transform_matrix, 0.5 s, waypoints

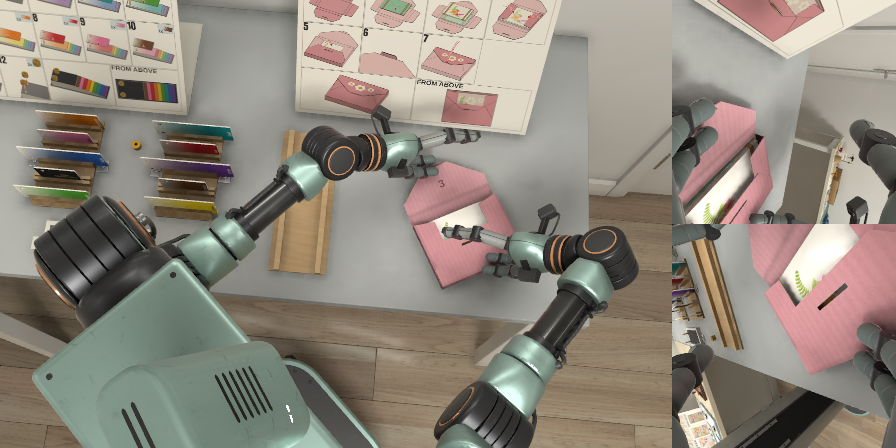R 512 20 78, -35 65 -68, 33 -59 -73, 107, tips 0 -63 145, 12 61 146, -12 62 146. L 600 166 87, 78 -42 -47, 40 -25 88, 101, tips 0 59 145, 12 -59 147, -12 -59 146. Base. Camera 112 -83 1308, 20 22 -95, 75 -67 0
right matrix: 0.876 0.332 -0.350 0.512 0.482 -0.592 0.646 0.020 0.007 -0.734 -0.679 0.078; gripper: 0.107; thumb: 0.000 -0.063 0.145; index: 0.012 0.061 0.146; middle: -0.012 0.062 0.146
left matrix: 0.487 0.399 0.777 0.600 0.873 -0.254 -0.416 0.166 0.032 0.881 -0.472 0.087; gripper: 0.101; thumb: 0.000 0.059 0.145; index: 0.012 -0.059 0.147; middle: -0.012 -0.059 0.146
base: 0.000 0.000 0.000

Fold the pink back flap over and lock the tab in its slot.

right matrix: 0.881 0.316 -0.351 0.511 0.473 -0.584 0.660 0.021 0.004 -0.748 -0.664 0.074; gripper: 0.113; index: 0.012 0.065 0.146; middle: -0.012 0.070 0.144
left matrix: 0.722 0.307 0.620 0.616 0.692 -0.322 -0.646 0.190 0.001 0.895 -0.445 0.092; gripper: 0.105; thumb: 0.000 0.061 0.145; index: 0.012 -0.060 0.146; middle: -0.012 -0.061 0.146
